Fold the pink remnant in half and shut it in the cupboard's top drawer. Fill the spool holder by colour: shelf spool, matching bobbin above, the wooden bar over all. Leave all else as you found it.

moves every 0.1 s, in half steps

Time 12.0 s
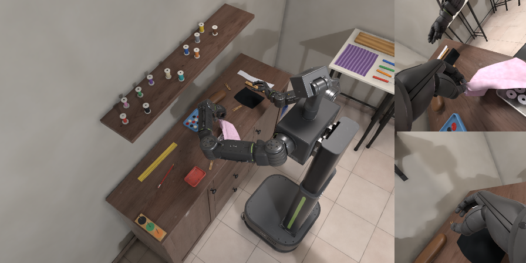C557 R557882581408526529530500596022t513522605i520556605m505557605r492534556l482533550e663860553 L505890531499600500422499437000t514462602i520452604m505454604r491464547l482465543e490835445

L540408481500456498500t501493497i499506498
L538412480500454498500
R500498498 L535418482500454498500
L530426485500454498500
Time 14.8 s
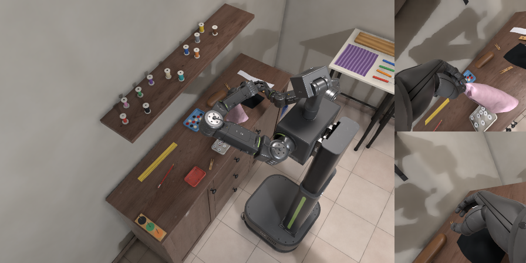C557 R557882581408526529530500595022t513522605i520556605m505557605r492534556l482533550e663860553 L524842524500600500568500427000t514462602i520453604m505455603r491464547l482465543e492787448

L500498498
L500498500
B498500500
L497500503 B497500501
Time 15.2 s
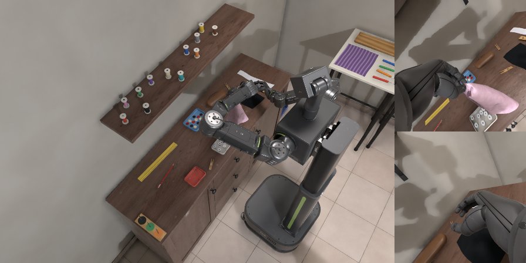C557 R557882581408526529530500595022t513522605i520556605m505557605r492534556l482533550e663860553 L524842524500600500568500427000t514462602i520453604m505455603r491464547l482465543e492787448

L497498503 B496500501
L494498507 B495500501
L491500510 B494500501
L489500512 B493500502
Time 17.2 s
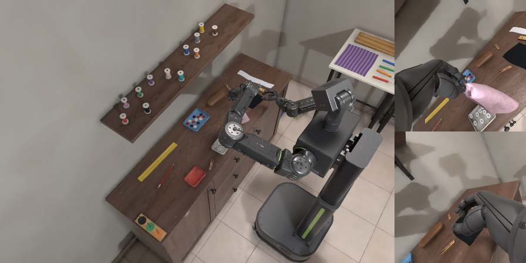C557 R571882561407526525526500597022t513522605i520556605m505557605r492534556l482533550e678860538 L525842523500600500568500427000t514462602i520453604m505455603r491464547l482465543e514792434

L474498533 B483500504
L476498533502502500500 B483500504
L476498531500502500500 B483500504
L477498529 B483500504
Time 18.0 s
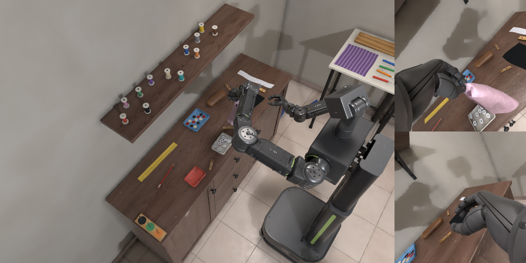C557 R579882551406526522523500597022t513522605i520556605m505557605r492534556l482533550e686860530 L525842523500600500568500427000t514462602i520453604m505455603r491464547l482465543e528795430

L479500526500502500500 B486501503
L478500524 B487500503
L483498521501502502500 B488500503
L483498521501502502500 B489500503
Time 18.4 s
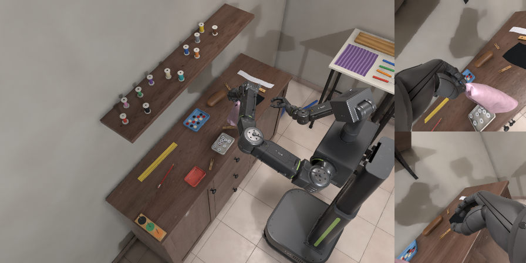C557 R582882547406526521522500598022t513522605i520556605m505557605r492534556l482533550e690860527 L525842523500600500568499427000t514462602i520453604m505455603r491464547l482465543e534796430

L485498519 B489500503
L484498515 B490500502
L489498514 B492500502
L489498512502502500500 B493500502
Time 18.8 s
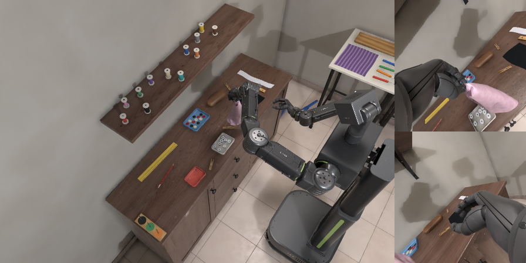C557 R585882544406526521522500598022t513522605i520556605m505557605r492534556l482533550e692860525 L525842523500600500568500427000t514462602i520453604m505455603r491464547l482465543e539797429

L489500510 B494500502
L492500508 B495500501
L495498505 B496500501
L497498503
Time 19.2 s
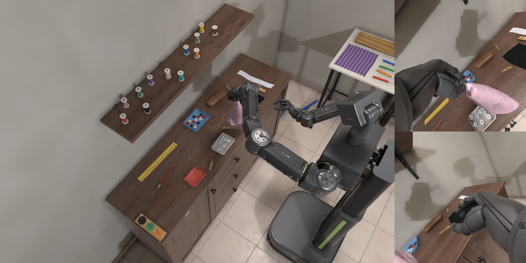C557 R586882542406526520521500598022t513522605i520556605m505557605r492534556l482533550e694860524 L525842523500600500568500427000t514462602i520452604m505455603r491464547l482465543e542798429

hold
hold
hold
hold
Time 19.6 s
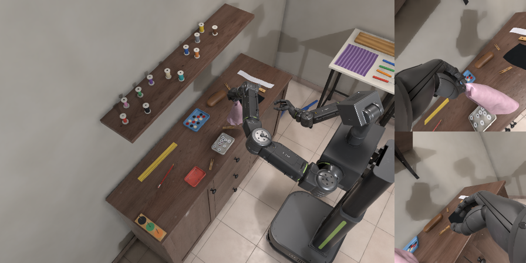C557 R586882542406526520521500598022t513522605i520556605m505557605r492534556l482533550e694860524 L524842524500600500568500427000t514462602i520452604m505455603r491464547l482465543e542799430

L501496496500500500500
hold
L501498496
hold
hold
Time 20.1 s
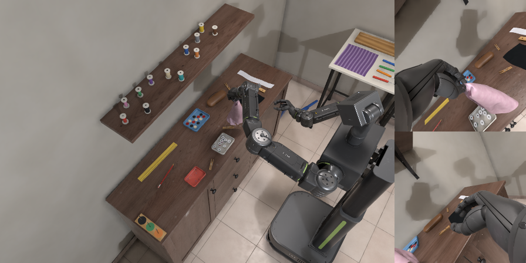C557 R586882542406526520521500598022t513522605i520556605m505557605r492534556l482533550e694860524 L524842524500600500568500427000t514462602i520452604m505455603r491464547l482465543e542799430

hold
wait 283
R495496486502502499500t500496500i500505500m500504500 L503498486500486500500
R488494474505502497500t500491500i500509500m500509500e486530480 L506496477500472500500
R481492460510504494500e477548466 L507496469500462500500
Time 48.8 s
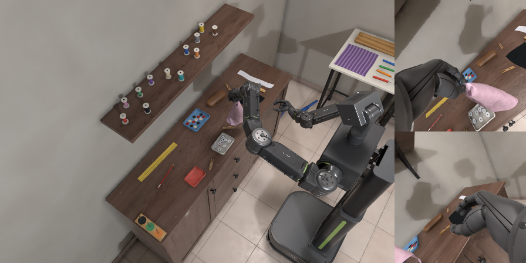C557 R585882540406527521522498598033t513517605i520562605m505562605r492534556l482533550e693862523 L525842522500600500575500433000t514462602i520452604m505455603r491464547l482465543e542798429

R477492449512506495500e470560452 L508496465500458500500
R473490442512506493500e463566440 L508496465500458500500e506476499
R469490439514508493500e458568433 L508496465500458500500e512466503
R470490437514508491500e455566428 L510496467500458500500e517460506
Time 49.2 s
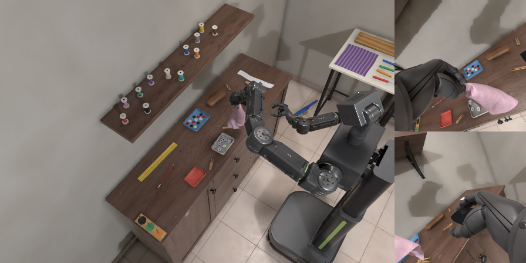C557 R580880531408530527525490596040t513513605i520565605m505566605r492534556l482533550e687872514 L526842516500600501589500454000t514462602i520452604m505455603r491464547l482465543e542794428

R470490437514508491500e452562423 L510496467500458500500e520460509
R470490437514506491500e453556419 L508496467498458500500e522462509
R468490437514506493500e452550417 L508496465498458500500e524462512
R468490437514508493500e452544415 L510496465498458500500e526464512
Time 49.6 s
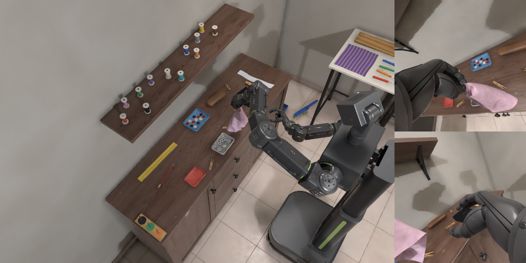C557 R574879521411532534529481594040t513513605i520565605m505566605r492534556l482533550e680882500 L527841511500600501597500477000t514462602i520452604m505455603r491464547l482465543e546787429

R468492437514508491500e453538413 L508494467500458500500e528466513
R470490437514508491500e453532413 L510494467500458500500e530468513
R470490437514506491500e455526413 L508496467500458500500e533466516
R470490437514506493500e455520411 L510496467498458500500e537464517
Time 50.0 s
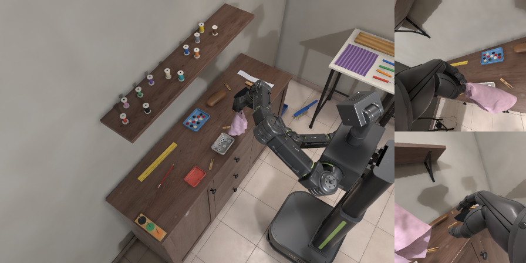C557 R569878511415534540532471590040t513513605i520565605m505566605r492534556l482533550e672888486 L529841506500600501600500502000t514462602i520452604m505455603r491464547l482465543e550780431

R468492437514508493500e457514412 L510496467498458500500e543464518
R468492437514508491500e457508414 L510496467498458500500e544466521
R468490437514508491500e458504418 L508496467500458500500e545468519
R470490437514506491500 L508496467500458500500e545472519
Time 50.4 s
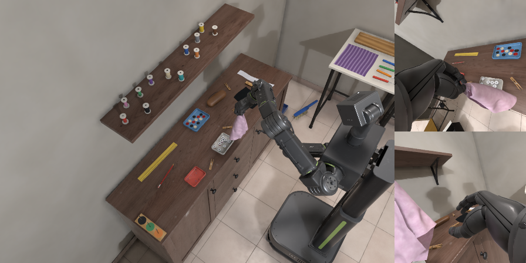C557 R563877501419534547534462586040t513513605i520565605m505566605r492534556l482533550e664890471 L530841501500600501597500526000t514462602i520452604m505455603r491464547l482465543e557774433

R471490440514506493500e455498465 L510494467500458500500e546476521
R474490447512506493500e455496491 L510494467498458500500e548480522
R478492454510504494500e459496501 L509496469498458500500e548482524
R484494465507504496500 L509496469498458501500e544486521
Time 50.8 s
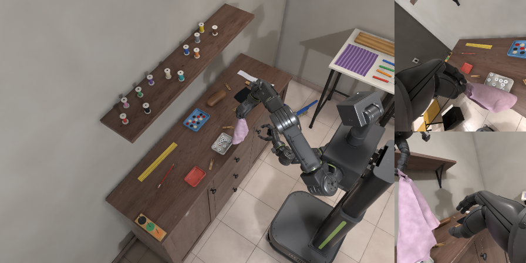C557 R559875492422534553535455582040t513513605i520565605m505566605r492534556l482533550e657890466 L531840495500600501587499549000t514462602i520452604m505455603r491464547l482465543e566770436

R488496474505502497500 L510498467502462500500e532488512
R493496484 L508498473502474500500e518492504
R498498491502500499500
hold
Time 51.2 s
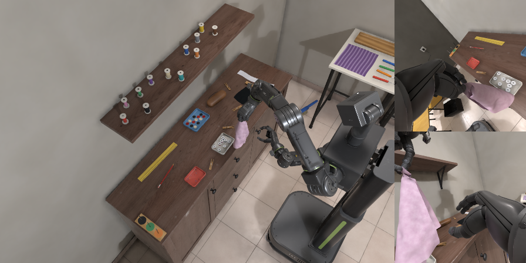C557 R558875490423534554536453581040t513513605i520565605m505566605r492534556l482533550e654889465 L532840492500600502579499561000t514462602i520452604m505455603r491464547l482465543e570767437

L502498499
hold
hold
hold
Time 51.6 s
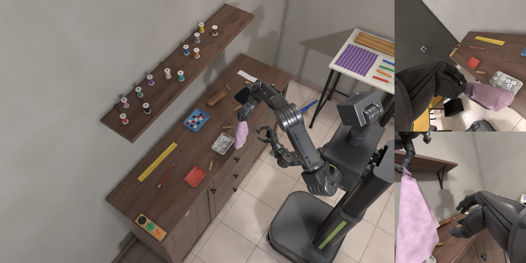C557 R557875490423534554535453581040t513513605i520565605m505566605r492534556l482533550e654889466 L532840492500600501579499561000t514462602i520452604m505455603r491464547l482465543e570767437

hold
hold
hold
hold
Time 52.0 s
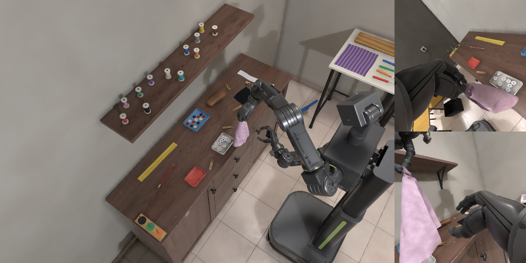C557 R557875490423534554535453581040t513513605i520565605m505566605r492534556l482533550e654889465 L532840492500600501579499561000t514462602i520452604m505455603r491464547l482465543e570767437

hold
hold
hold
hold
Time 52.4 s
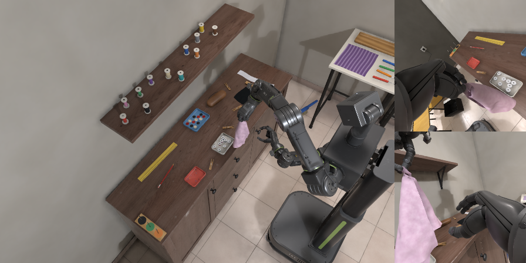C557 R558875490423534554535453581040t513513605i520565605m505566605r492534556l482533550e654889466 L532840492500600501579499561000t514462602i520452604m505455603r491464547l482465543e570767437

hold
hold
hold
hold
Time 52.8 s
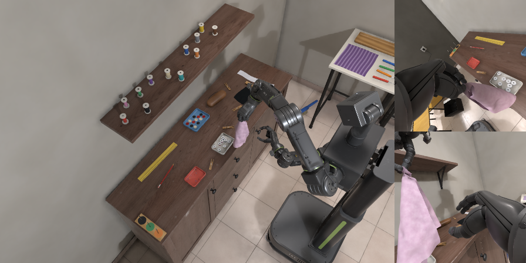C557 R557875490423534554535453581040t513513605i520565605m505566605r492534556l482533550e654889466 L532840492500600501579499561000t514462602i520452604m505455603r491464547l482465543e570767437

hold
hold
hold
hold
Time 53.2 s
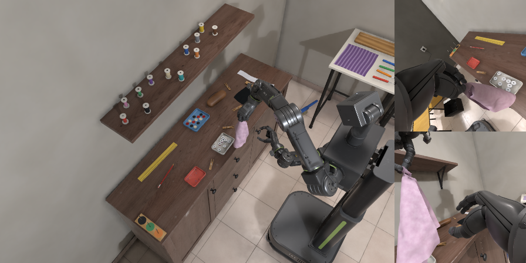C557 R557875490423534554535453581040t513513605i520565605m505566605r492534556l482533550e654889466 L532840492500600501579499561000t514462602i520452604m505455603r491464547l482465543e570767437

hold
hold
hold
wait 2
R500508502494488507500t500501500i500499500m500499500 L500496502498510500500
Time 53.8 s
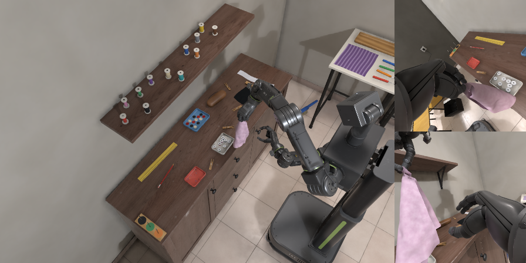C557 R557875490423534554535453581040t513513605i520565605m505566605r492534556l482533550e654889466 L532840492500600501579499561000t514462602i520452604m505455603r491464547l482465543e570767437

R497516505490476516500e532504514 L500496502498520500500e486498490
R496522509487468522500 L501498502498530501500e476496480
R495524511484466523500 L502498499500534502500e468494472
R495524511484464523500 L502498499500534500500e464496469
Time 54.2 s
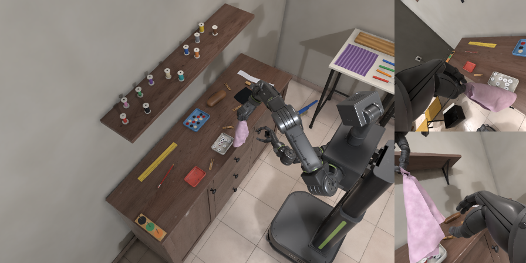C557 R556879491411528536525463589038t513514605i520565605m505565605r492534556l482533550e660890469 L532840492500600500588500547000t514462602i520452604m505455603r491464547l482465543e567767435

R493526511484464523500 L500498498500534500500e462498469
R493526511487464522500 L500500498500534500500e462502469
R493526511487466522500 L502500499500534500500e463504467
R493526511485464521500e528496546 L502498499502534500500
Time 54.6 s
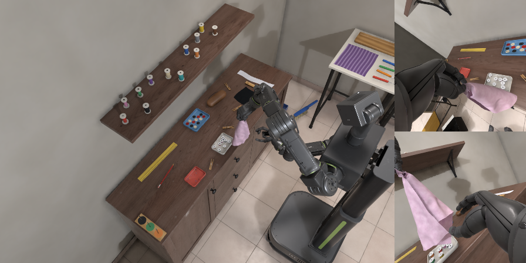C557 R554883493403518515510473596038t513514605i520565605m505565605r492534556l482533550e666890479 L532840492500600500596500528000t514462602i520452604m505455603r491464547l482465543e561766429

R491526510485464521500e525492543 L502498499502534499500
R491524510485466521500e521492540 L501498496500534500500
R494522509487468522500e517496516 L503498497500532500500
R496516507490478514500e513500499 L502498499500524500500
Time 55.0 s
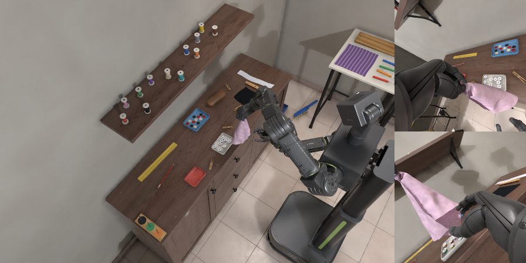C557 R552887494400505494494482598038t513514605i520565605m505565605r492534556l482533550e670889485 L532840492500600500600500509000t514462602i520453604m505455603r491464547l482465543e558765425

hold
L500498498
hold
hold
hold
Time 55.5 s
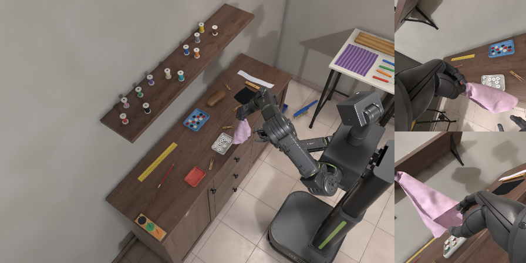C557 R552887494400504491491483598038t513514605i520565605m505565605r492534556l482533550e671889484 L532840492500600500600500505000t514462602i520453604m505455603r491464547l482465543e557765424

hold
hold
hold
hold
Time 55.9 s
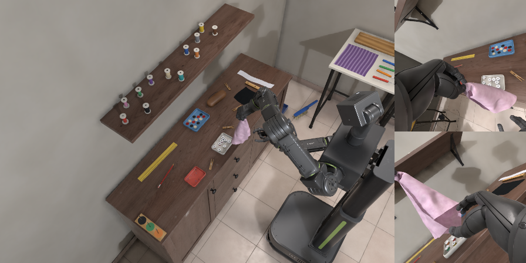C557 R552887494400504491491483598038t513514605i520565605m505565605r492534556l482533550e671889484 L532840492500600500600500505000t514462602i520453604m505455603r491464547l482465543e557765424

hold
hold
hold
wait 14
R483500492
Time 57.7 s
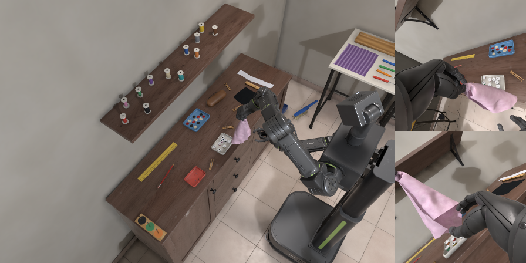C557 R552887494400504491491483598038t513514605i520565605m505565605r492534556l482533550e671889484 L532840492500600500600500505000t514462602i520453604m505455603r491464547l482465543e557765424

R466502488e466504480
R455504483e454506467
R451504480e453506454
R454502479e454504450
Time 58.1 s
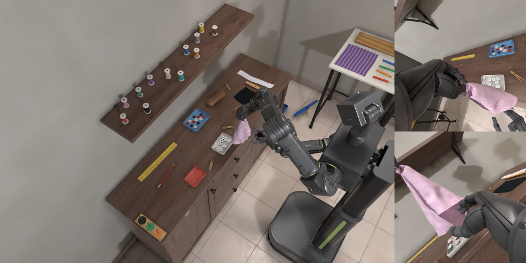C557 R546888492400503491491483598038t513514605i520565605m505565605r492534556l482533550e665890479 L532840492500600500600500505000t514462602i520453604m505455603r491464547l482465543e557765424

R458500476e457502457
R465500473e460498478
R471500475e465496500
R482500481e475496509
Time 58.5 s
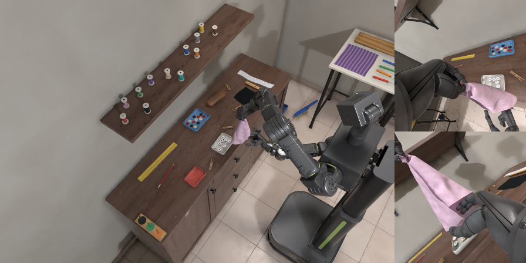C557 R539888488400504491491483598038t513514605i520565605m505565605r492534556l482533550e658890475 L532840492500600500600500505000t514462602i520453604m505455603r491464547l482465543e557765424

hold
hold
hold
hold
hold
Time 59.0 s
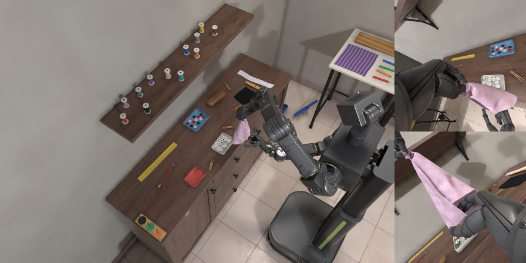C557 R538888487400504491491483598038t513514605i520565605m505565605r492534556l482533550e657889475 L532840492500600500600500505000t514462602i520453604m505455603r491464547l482465543e557765424

Rt500504500i500496500m500497500
Rt500505500i500495500m500495500
Rt500505500
Rt500502500i500499500m500499500r500500499
Rt500507499i499497500m500498500r500500498l500500499
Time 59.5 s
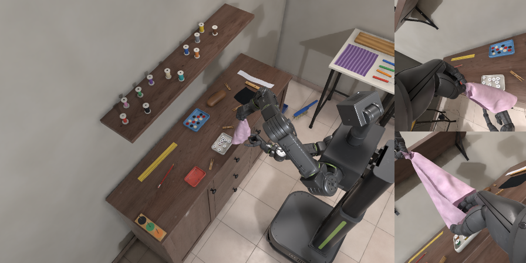C557 R538888487400504491491483598029t513519605i520560605m505560605r492534556l482533550e657889475 L532840492500600500600500505000t514462602i520453604m505455603r491464547l482465543e557765424

Rt499500500i500501500m500501500r500500499l501500500
Rt500505499i500498500m500497500l500500499
Rt500501500i500497500r500500501l500500501
Rt500503500i500496500m500495500
Rt500499500i500499500m500499500
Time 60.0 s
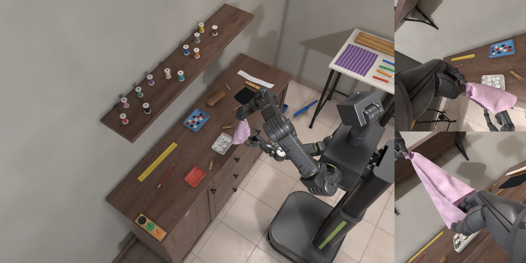C557 R538888487400504491491483598022t513523604i520557605m505557605r492534555l482533550e657889475 L532840492500600500600500505000t514462602i520453604m505455603r491464547l482465543e557765424

Rt500506499i500498499m500497499r500500499l500500499
Rt500501500i500498500m500498500r500501500l501500500
Rt500504500i500498500m500498500r500500499l501500499
Rt501507498i499496499m500496499r500500498l501500498
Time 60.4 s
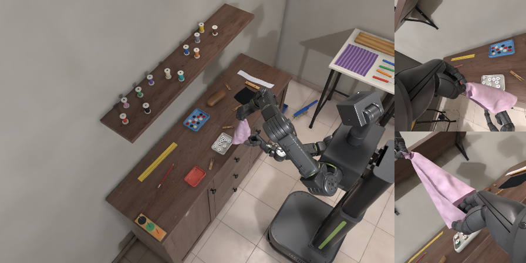C557 R538888487400504491491483598016t513526604i520554605m505555605r492534555l482533550e657889475 L532840492500600500600500505000t514462602i520453604m505455603r491464547l482465543e557765424

Rt500501500i500498500m500498500r500500501l500501500
Rt500501501i500497501m500496501r500500501l500500501
Ri501498501
Rt500499500i500501500m500500501
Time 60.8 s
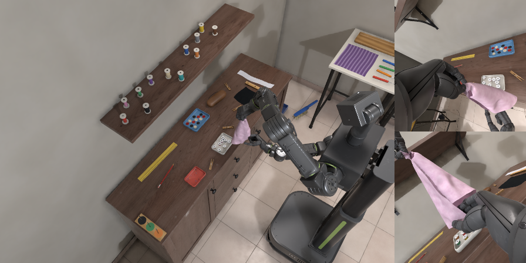C557 R538888487400504491491483598010t513528604i520551605m505551606r492534556l482533550e657889475 L532840492500600500600500505000t514462602i520453604m505455603r491464547l482465543e557765424

Rt500507498i500497498m500496498r500500499l500500499
Rt500501500i500499500m500499500r499500500l500500499
Rt500502501i500497501m500495500r500500501l500501500
Rt500501501i500498501m500496501r500500501l500500501
Rt500503500i500495500m500495500
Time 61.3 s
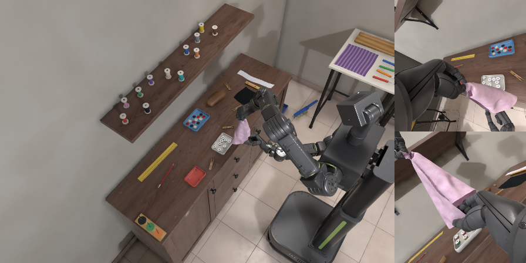C557 R538888487400504491491483598005t513530605i520549606m505547606r491534556l482533550e657889475 L532840492500600500600500505000t514462602i520453604m505455603r491464547l482465543e557765424

Rt500505500i500494500m500495500
Ri500494500
Rt500504500i500494499m500494500
Rt500505500i500493498
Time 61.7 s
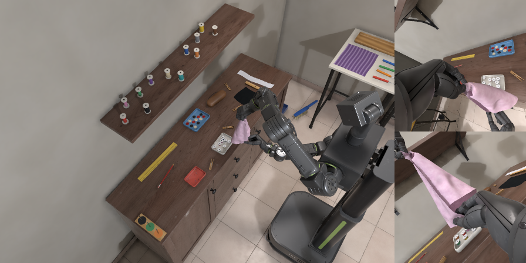C557 R538888487400504491491483598000t513533605i520544606m505543606r492534556l482533551e657889475 L532840492500600500600500505000t514462602i520453604m505455603r491464547l482465543e557765424

Rt500506499m500495499
Ri499497499
Rt501511496i498496498m499493496r500500499l500500499
Rt501517494i497493497m498490495r500500497l501500498
